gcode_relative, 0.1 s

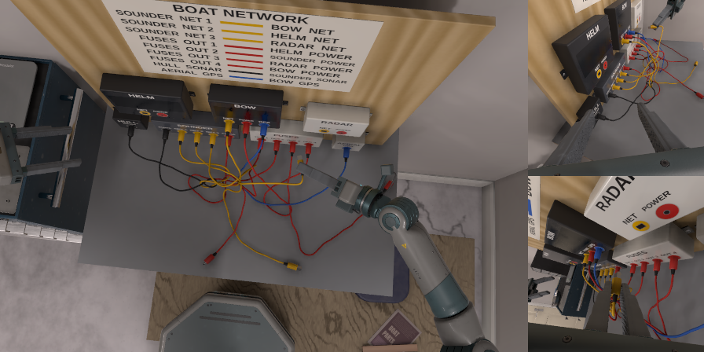R 652 -186 207, 42 80 -42, 7 -50 -87, 16. L 630 379 265, 37 -72 -58, -89 -45 0, 74. Base. Camera 394 -110 1271, 21 2 -98, 11 -99 0

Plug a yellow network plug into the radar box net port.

T1 G91 G1 X9.8 Y-10.0 Z1.9 A1.1 B-0.6 C-3.1 S0.0
